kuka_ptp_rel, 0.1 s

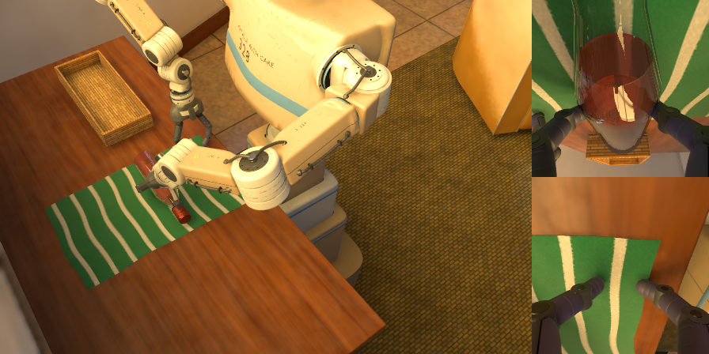R joints 102 14 -124 128 -43 -14 15, 256 -89 18, 0 26 -97, -100 0 0, 31, tips 0 -24 146, 0 24 146. L joints 86 15 -108 86 -35 8 -17, 405 -24 33, 0 -60 -80, 100 0 0, 54, tips 0 35 146, 0 -35 146. Torso joints 521. Base. Camera 627 798 1059, -35 -51 -78, -83 56 0

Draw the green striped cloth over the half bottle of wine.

R: PTP_REL {A1 -0.28, A2 -0.08, A3 -0.09, A4 -0.26, A5 0.07, A6 -0.14, A7 -0.21}
R: GRIP(31.6)
L: PTP_REL {A1 -0.16, A2 0.08, A3 -0.08, A4 0.02, A5 0.11, A6 -0.08, A7 -0.14}
L: GRIP(39.0)
